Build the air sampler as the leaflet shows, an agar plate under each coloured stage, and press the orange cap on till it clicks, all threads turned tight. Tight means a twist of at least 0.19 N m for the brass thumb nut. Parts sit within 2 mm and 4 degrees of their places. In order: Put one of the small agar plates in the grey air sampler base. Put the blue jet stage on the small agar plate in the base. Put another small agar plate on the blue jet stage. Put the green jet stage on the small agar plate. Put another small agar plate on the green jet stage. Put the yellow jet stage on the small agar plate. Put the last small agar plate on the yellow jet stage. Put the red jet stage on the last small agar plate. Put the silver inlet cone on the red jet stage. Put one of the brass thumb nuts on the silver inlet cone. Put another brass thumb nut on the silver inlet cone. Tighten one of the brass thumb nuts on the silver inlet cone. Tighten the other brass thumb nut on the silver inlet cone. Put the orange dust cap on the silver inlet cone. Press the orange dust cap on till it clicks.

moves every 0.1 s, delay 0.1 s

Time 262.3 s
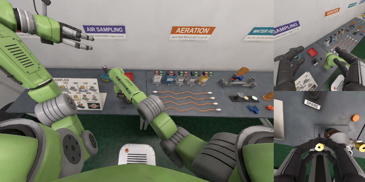C555 R468660349500600500599500510000t519496645i518505645m482505646r482496646e514588287 L441546352556557560573500432085t518550647i518450647m482450647r482550647e425577282

Rt500503496i500491494m500490493r500508494
R501499499500503500500t499491501i500507501m500507500r500491501
Rt499490501i500509501m500509500r500490501
Ri500509502
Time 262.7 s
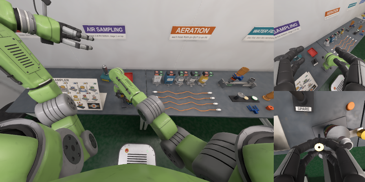C555 R468660349501600500599499489000t519491645i518507645m482508645r482493645e514589287 L441546352556557560573500432085t518550647i518450647m482450647r482550647e425577282

Rt500496501m500505501r500494501
R501499499500495501500e500505500
R501498499500475501500r500499500
R500497498500454501500
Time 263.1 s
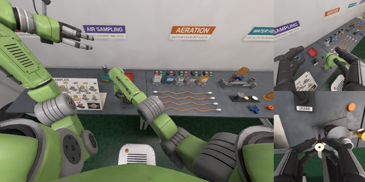C555 R468659349500600500600500496013t518485647i518514647m482514647r482485647e514588287 L441545352556557560573500432085t518550647i518450647m482450647r482550647e425576282

R500498498500444500500
R501500498500442500500
R501499499500442500500
R501499499500442500500
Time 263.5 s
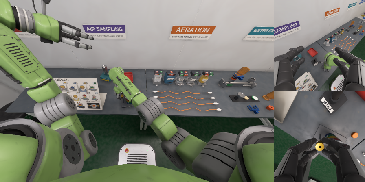C555 R468659349500600500571500570013t518485647i518514647m482514647r482486647e514592287 L441545351556557560573500432085t518550647i518450647m482450647r482550647e425576282

R501499499500442500500
R501499499500442500500
R501499499500441500500
R501499499500441500500
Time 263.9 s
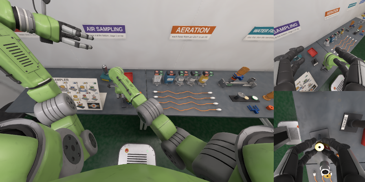C555 R468659349500600500493500600013t518485647i518514647m482514647r482486647e514595287 L441545352556557560573500432085t518550647i518450647m482450647r482550647e425576282

R501500498500442500500
R501499499500442500500
R501500499500442500500
R501499499500442500500
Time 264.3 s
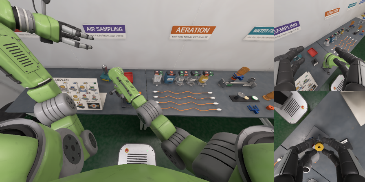C555 R468659349501600500419500559013t518485647i518514647m482514647r482486647e514598287 L441545352556557560573500432085t518550647i518450647m482450647r482550647e425576282

R502499499500441500500
R501499499500441500500
R501499499500442500500
R501499498500442500500
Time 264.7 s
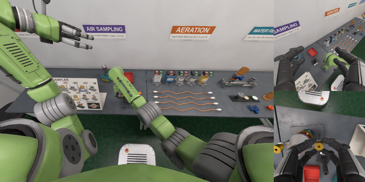C555 R468659349500600500403500477013t518485647i518514647m482514647r482486647e514602287 L441545352556557560573500432085t518550647i518450647m482450647r482550647e425576282

R501500498500442500500
R501500499500441500500
R501499499500442500500
R501499499500442500500
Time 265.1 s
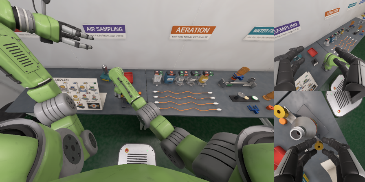C555 R468659349500600500455500411013t518485647i518514647m482514647r482486647e514605287 L441545352556557560573500432085t518550647i518450647m482450647r482550647e425576282

R501499499500441500500
R502499499501442500500t500503500i500497500m500497500r500503500
R502500499500442500500t500505500i500495500m500495500r500505500
R502500499500446500500t500505500r500505500
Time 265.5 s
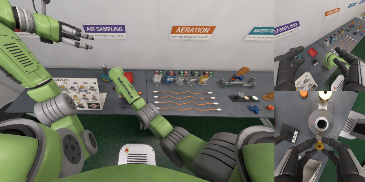C555 R468659349500600501539501408011t518487647i518513647m482513647r482487647e514607287 L441545352556557560573500432085t518550647i518450647m482450647r482550647e425576282

R502500499500466501500t500505500i500495500m500495500r500506500
R502500499500491500500t500505500i500495500m500495500r500506500
R502499499500522500500t500505500i500495500m500495500r500506500
R502499499500546500500t500505498i500493497m500492497r500508497
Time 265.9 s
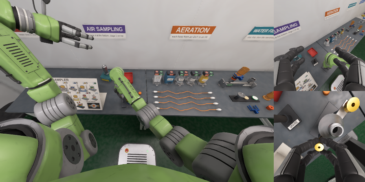C555 R469659349500600500568500427000t518493647i518508647m482508647r482493647e514609287 L441545352556557560573500432085t518550647i518450647m482450647r482550647e425576282

R503499499500556500500t500515493i500479489m500479489r500521489
R503499499501558500500t500524486i500467479m500467478r500532478
R502499499501558500500t500530480i500460470m500459469r500540469
R502499498500559500500t500530479i500459468m500458468r500541467
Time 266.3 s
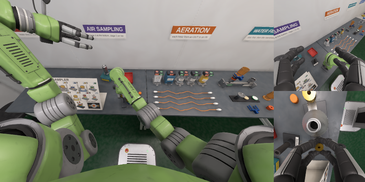C555 R469659349500600501494501400000t518495646i518505646m482506646r482496646e515607286 L441545352556557560573500432085t518550647i518450647m482450647r482550647e426576282

R502499498500559500500m500459468
R502499498500559500500
R502499498500559500500
R502499498500558500500
